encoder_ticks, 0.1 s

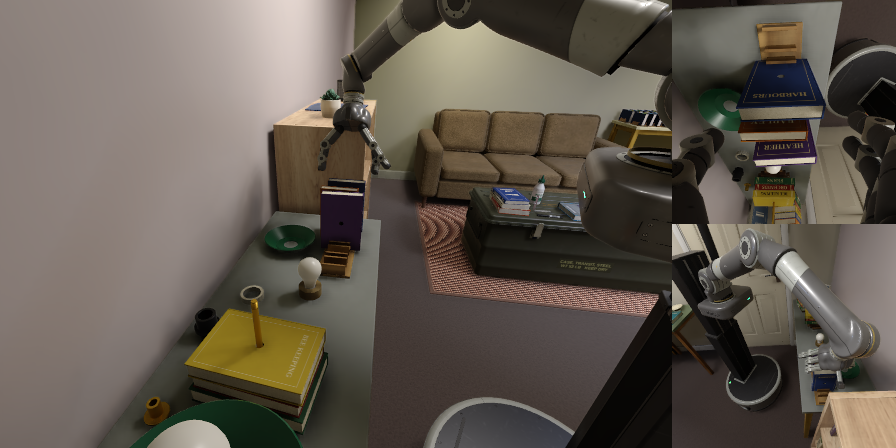R joints 8 63 -23 56 6 98 98, 705 -143 227, -15 34 -93, -95 -32 3, 135, tips 0 -80 176, 30 78 178, 0 78 178, -30 116 165. Torso joints 902. Base. Camera 248 660 510, 47 -75 -46, -85 -53 2
2143,2770,1787,2688,2114,3168,3164,135,0,-80,176,30,78,178,0,78,178,-30,116,165,902,0,0,2048

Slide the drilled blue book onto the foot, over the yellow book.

2146,2777,1788,2683,2120,3161,3166,135,0,-81,176,30,79,179,0,78,179,-30,121,160,902,0,0,2048
